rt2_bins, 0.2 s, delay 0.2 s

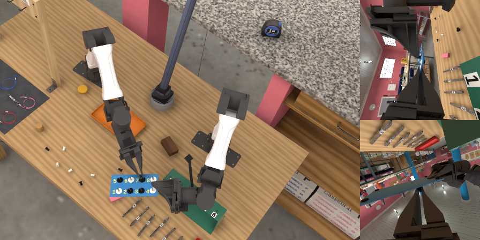R 389 164 158, 52 83 -18, -82 55 17, 7. L 383 218 151, 52 -84 -16, -9 13 -99, 3. Camera 929 503 1534, -49 -22 -84, -54 84 10

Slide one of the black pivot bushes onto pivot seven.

0 127 128 125 126 130 129 172 128 128 128 127 128 127 255
